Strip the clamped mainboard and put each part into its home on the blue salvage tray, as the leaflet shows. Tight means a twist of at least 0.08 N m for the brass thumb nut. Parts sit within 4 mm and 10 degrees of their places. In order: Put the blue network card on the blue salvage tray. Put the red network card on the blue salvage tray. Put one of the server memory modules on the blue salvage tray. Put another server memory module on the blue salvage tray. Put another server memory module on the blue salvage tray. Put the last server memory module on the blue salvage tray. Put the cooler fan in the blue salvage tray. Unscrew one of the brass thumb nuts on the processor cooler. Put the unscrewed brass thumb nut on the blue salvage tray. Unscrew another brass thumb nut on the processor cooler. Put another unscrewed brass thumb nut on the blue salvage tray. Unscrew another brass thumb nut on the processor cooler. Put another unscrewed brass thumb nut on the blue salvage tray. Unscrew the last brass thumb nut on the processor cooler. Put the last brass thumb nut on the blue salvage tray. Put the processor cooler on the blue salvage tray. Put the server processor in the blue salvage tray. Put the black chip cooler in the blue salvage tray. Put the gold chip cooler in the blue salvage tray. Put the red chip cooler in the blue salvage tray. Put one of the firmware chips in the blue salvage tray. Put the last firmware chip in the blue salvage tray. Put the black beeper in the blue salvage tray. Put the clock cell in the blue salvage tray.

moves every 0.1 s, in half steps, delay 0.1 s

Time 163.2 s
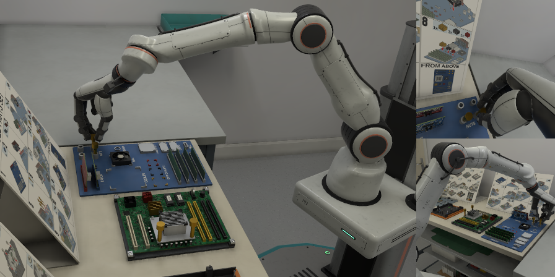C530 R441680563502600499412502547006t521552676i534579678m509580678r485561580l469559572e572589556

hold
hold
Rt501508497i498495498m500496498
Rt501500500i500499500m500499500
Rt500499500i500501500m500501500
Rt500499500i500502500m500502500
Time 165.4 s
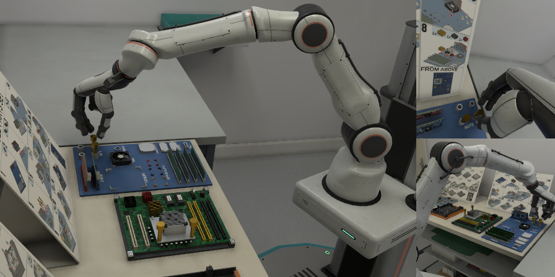C530 R441676563501600498412502547021t521545676i534587678m509588678r486557594l470555584e573588556

hold
hold
R512466489500504500500
R525440474500508500500
R547444443500518502500
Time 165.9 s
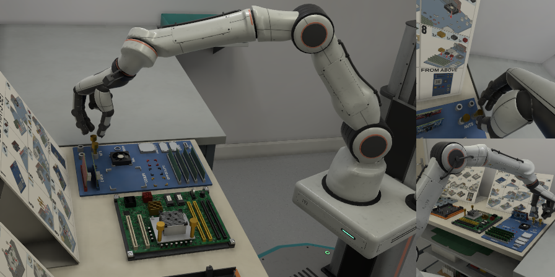C530 R442674563503600498412503548021t521545676i534587678m509588678r486557594l470555584e573588556

R569474418502528500500
R581490401502532500500
R583496401502534500500
R583500401502534498500
R581500399501532496500
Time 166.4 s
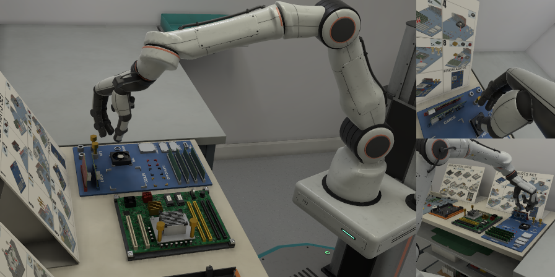C530 R458666542500600498426501568021t521545676i534588678m509588678r486557594l470555584e585581548

R583500399501532496500
R581498401502534498500
R581498401502534498500
R582500403499532496500
R581502401499532496500
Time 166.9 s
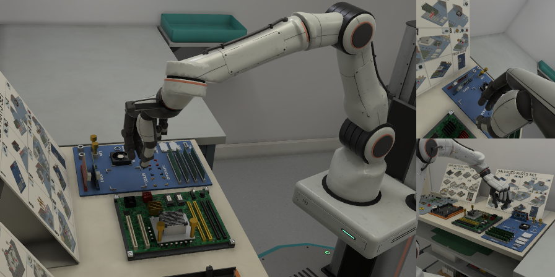C530 R479666515499600500451499587021t521545676i534588678m509588678r486557594l470555584e590581537

R579500402499532496500
R581500401499534496500
R582502403499534496500
R580506404501532496500
R572514413501528496500
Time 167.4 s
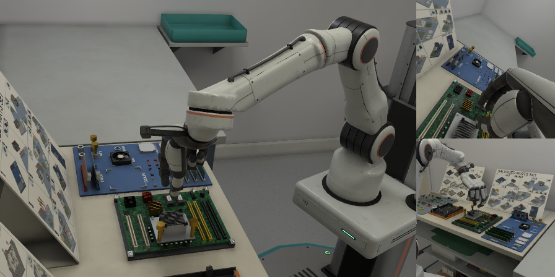C530 R501666488499600500481500598021t521545676i534588678m509588678r486557594l470555584e589586524

R550536438499520496500
R526554470497510496500
R511540492497504496500
R504512499
hold
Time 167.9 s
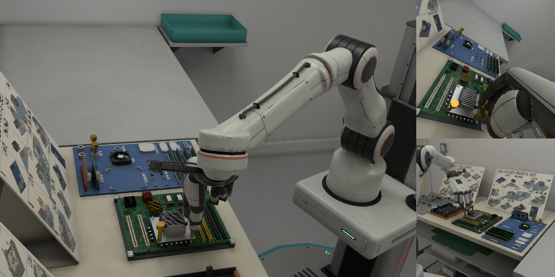C530 R512674474500600501496499600021t521545676i534588678m509588678r486557594l470555584e587592515

hold
hold
hold
R499500504
hold
R499500504
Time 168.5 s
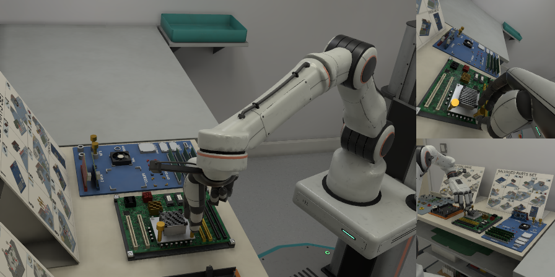C530 R512675474501600500496500600021t521545676i534587678m509588678r486557594l470555584e587592515

hold
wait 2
Rt500504500i499495500m500495500
hold
Rt500504500i500495500m500495500
Rt500499500i500495500m500495500
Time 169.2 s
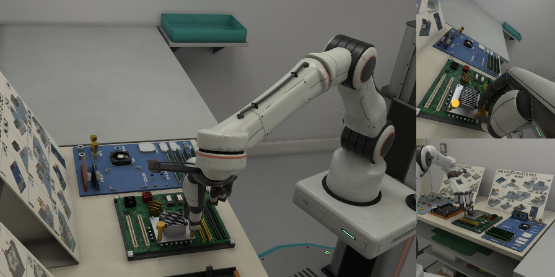C530 R511675474501600500496500600015t521547676i534584678m509584678r486557594l470555584e587592515

Ri500495500m500495500
Ri500495500m500495500
Ri500494500m501500500
Rt501506499i499497499m500498499r500500499
Rt502518495i498493497m499492496r500501496l500501497
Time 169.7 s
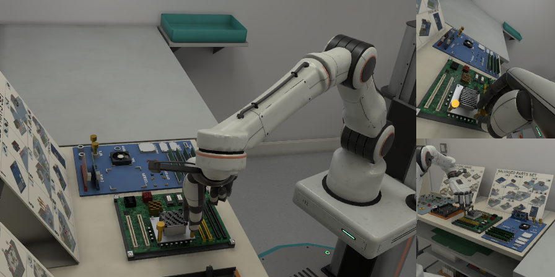C530 R511675474501600500496500600011t521546676i534578679m509579678r486557594l470555584e587592515

Rt502522493i497491495m499490495r500500496l501500496
Rr500500496l501501496
Rt502520494i498489496m500490496r500500496l501501496
Rr500500496
Rm499490495r500501496l500501497
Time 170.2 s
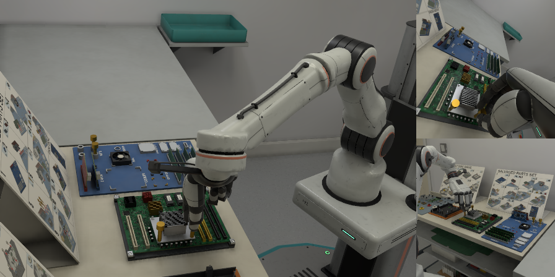C530 R511675474501600500496500600007t521550676i533577678m509578677r486557588l470556580e587592515

Rr500501496l500501497
hold
Rt502520493i497490496r500501496l500501497
hold
hold
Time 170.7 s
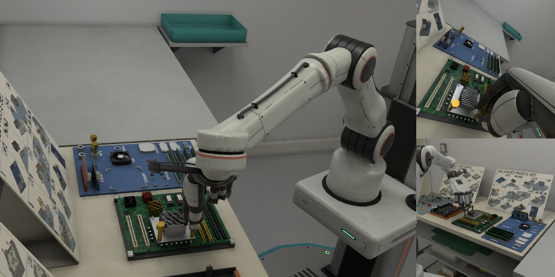C530 R511675474501600500496500600006t521550676i534576678m508578677r486558583l470558575e587592515

Rr499502498l500501498
R502496502500492500500
R504498499500478500500
R504498497500466500500
R504498499498460500500t501523492i497487495m500489495r500501499
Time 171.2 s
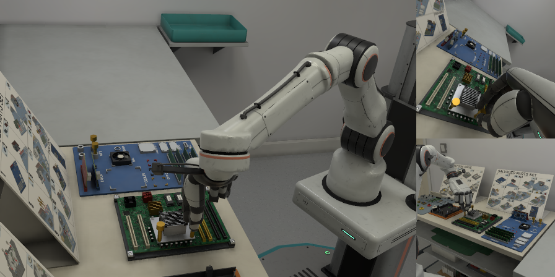C530 R511675474501600501488499599006t522550676i534577678m508578677r486560580l469559572e589591516

R504498499498456500500t500525491i497485494m500488494
R504496499500450500500t499528490i496484494m500487494
R502496502500438500500t498527490i496483493
R502496502498426500500t496526490i495483493
R502496502498416500500
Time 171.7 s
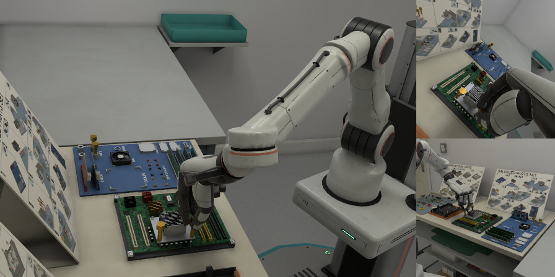C530 R512675474502600501446500584004t526552676i535578679m509577677r486561579l469559572e598582524

R502498502498408502500
R503498504498408502500
R505498503498414500500
R505498503498436500500
R505496503496470503500t496526490
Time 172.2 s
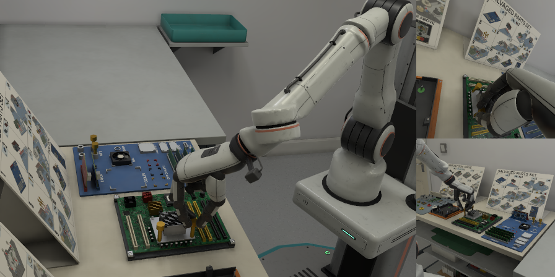C530 R512675475501600503402501518005t524552676i534578678m509577677r486561579l469559572e611573542

hold
R502498502498500500500
Rt495526490
hold
R502498502500500500500t497515495i498491497m499493497
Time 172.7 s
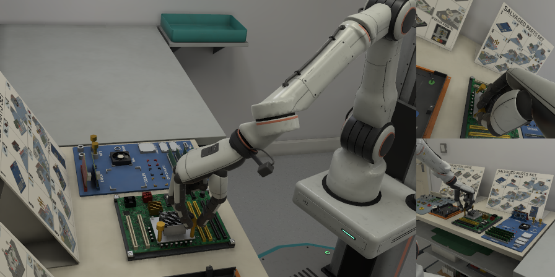C530 R512675475500600501400500505005t523552676i534578678m509578678r486561579l469559572e613572545

Rt500501500i500499500m500499500
Rt501499500i500501500m500501500
R502498502t501498500i499502500
Ri499502499m500501499
Rt500498500i499502500m500502500
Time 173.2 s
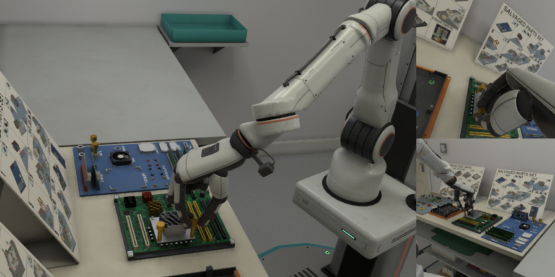C530 R512675475500600502400500505010t524550676i535581679m509580678r486561579l469559572e613572545

Rt499494500i500508499m500509500r500499502l500499502
Rt498495500i499508499m501510500r500497509l501497508
Rt498497500m501509499r500499507l501498506
Ri500501500m500502500r500499504l502497505
Rm500499500r500497505l501498504
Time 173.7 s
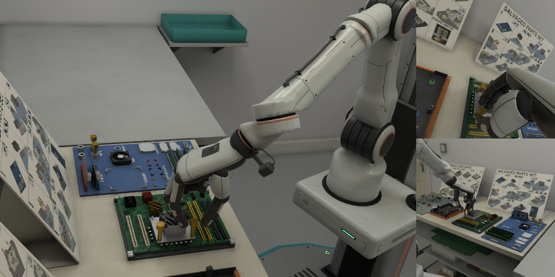C530 R512675475500600502400500505025t522545676i533590678m509591677r486559587l469557578e613572545

R498498502i500498500r500498507l501498504
R496498503i500499500m500498500
Rl500500502
Rl500501502
hold
hold
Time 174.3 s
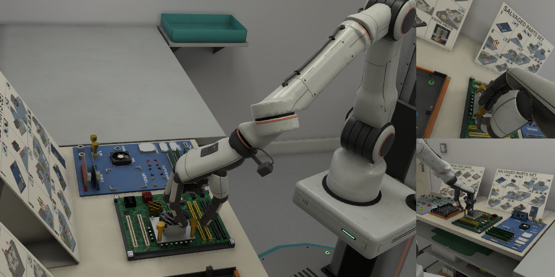C530 R511675475500600502400500505022t522544676i534588678m509588678r486557594l470555584e613572545

R503498514
R507498523
R514498519
R518498508
R517498494
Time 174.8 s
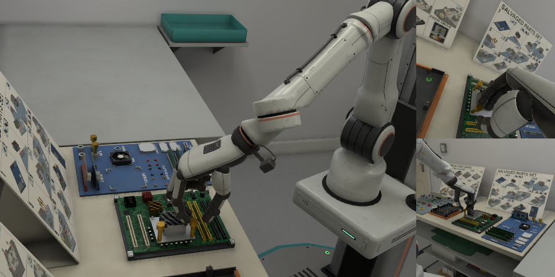C530 R513675478500600501400500505024t522544676i534591679m509588678r486557594l470555584e615571547

R513500485i499495499
R510500478i499492498
R503502477i498490498
R494500479i498489498
R487500478i499491498
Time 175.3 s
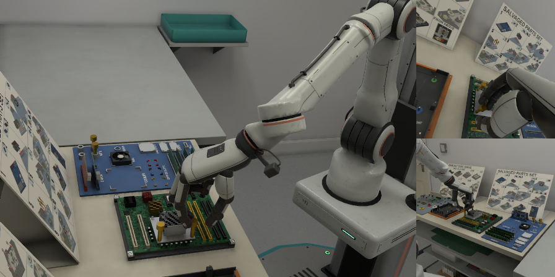C530 R514675474500600502400499506024t522544676i534589678m509590678r486557594l470555584e615572546

R475500487
R465500499i501503500m500496499
R474498514i500505501
R490498520
R497498527t498502500i500502501m500501500
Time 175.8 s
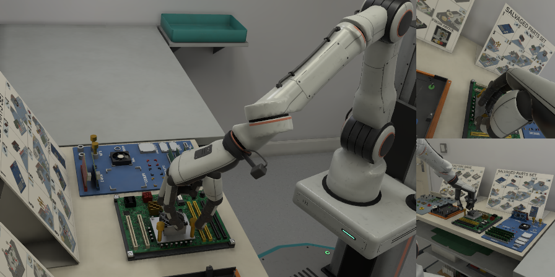C530 R508675473500600502400500505024t524542677i533587677m509588678r486557594l470555584e611573542

R500500529m500501500
R510500529t493507499
R519498523t494509498
R529498510t497507499
R533498499t501500500
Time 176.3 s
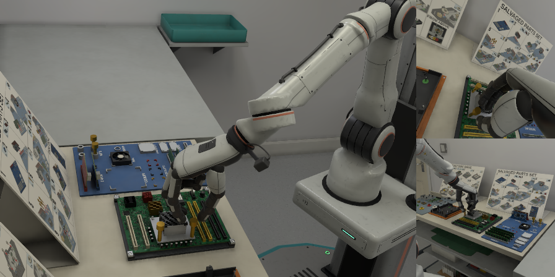C530 R511675479500600501400500505021t519546676i534588678m509588678r486557594l470555584e614572546

R524498489
R514500481
R507502476t501499500i499493498
R503502477t501499500i499490497
R496500480i499490497
